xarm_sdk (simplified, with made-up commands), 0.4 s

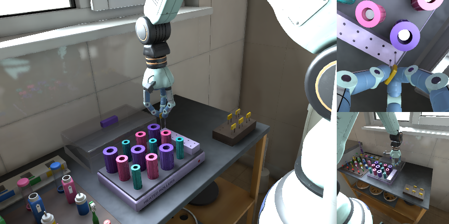R 462 -36 889, -6 1 -100, 100 4 -6, 2, tips 0 -11 146, 6 6 144, -6 5 145. Base. Camera -95 445 1272, 66 -60 -46, -69 -72 -5
arm.set_servo_cartesian([462.0, -36.1, 889.0, -176.6, -0.6, 92.3])
arm.set_gripper_position(14)
arm.move_thumb(0.0, -11.4, 145.9)
arm.move_index(6.1, 5.6, 144.2)
arm.move_middle(-5.6, 5.4, 144.6)
base.move(0.0, 0.0, 0.0)

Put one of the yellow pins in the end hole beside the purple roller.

arm.set_servo_cartesian([462.0, -36.8, 880.3, -176.2, -1.0, 92.7])
arm.set_gripper_position(0)
arm.move_thumb(0.0, 0.7, 139.2)
arm.move_index(-4.9, -3.4, 136.3)
arm.move_middle(6.0, -3.5, 136.0)
